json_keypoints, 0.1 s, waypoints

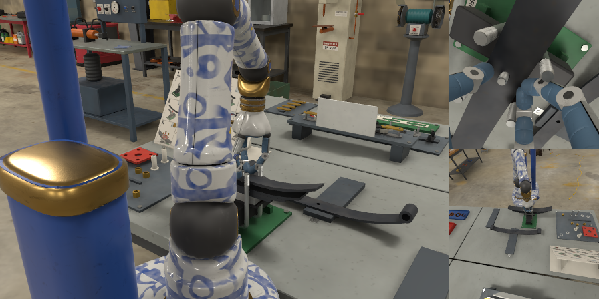R 402 149 1015, -9 0 -100, 100 0 -9, 20, tips 0 -43 145, 5 3 146, -4 3 146. Base. Camera -364 -373 1441, 73 57 -38, 61 -79 -2
{"arm": {"points": [412.6, 149.3, 1134.2, 382.0, 148.8, 1016.5, 421.5, 148.7, 1012.9], "thumb": [0.0, -43.2, 144.7], "index": [4.7, 2.8, 145.7], "middle": [-4.1, 2.8, 145.9]}, "base": [0.0, 0.0, 0.000]}

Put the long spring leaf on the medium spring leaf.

{"arm": {"points": [406.6, 148.9, 1129.2, 368.8, 148.3, 1011.1, 431.6, 148.1, 1007.7], "thumb": [0.0, -0.4, 126.5], "index": [-37.3, -21.7, 88.0], "middle": [38.2, -22.3, 86.7]}, "base": [-0.4, -0.2, 0.000]}
